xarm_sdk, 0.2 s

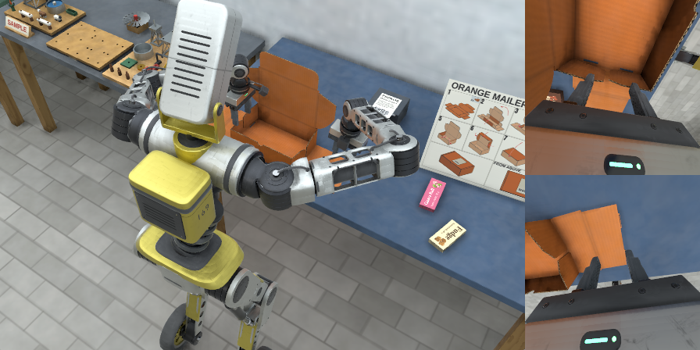R 454 -232 98, 1 9 -100, -6 -99 -9, 45. L 471 156 83, 0 0 -100, -100 5 0, 63. Base. Camera -628 -593 1285, 56 34 -75, 51 -86 -1
right.set_servo_cartesian([453.7, -231.9, 98.4, -175.0, -0.3, -3.5])
right.set_gripper_position(352)
left.set_servo_cartesian([470.9, 156.1, 83.1, -179.8, 0.1, -92.7])
left.set_gripper_position(490)
base.move(0.0, 0.0, 0.0)

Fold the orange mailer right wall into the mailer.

right.set_servo_cartesian([454.7, -232.3, 59.0, -175.0, -0.1, -3.5])
left.set_servo_cartesian([472.3, 156.3, 73.3, -180.0, 0.0, -92.7])
left.set_gripper_position(493)
